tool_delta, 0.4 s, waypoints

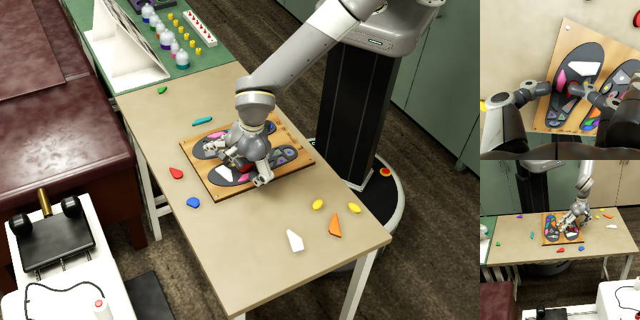R 10 940 863, -7 99 8, -67 -11 73, 28, tips 0 -27 158, 30 125 157, 0 24 160, -30 123 159. Base. Camera 986, 0 72 69, 100 1 0

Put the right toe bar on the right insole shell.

R523389473503505446501t500500500i500500500m500500500r500502498 B500500500
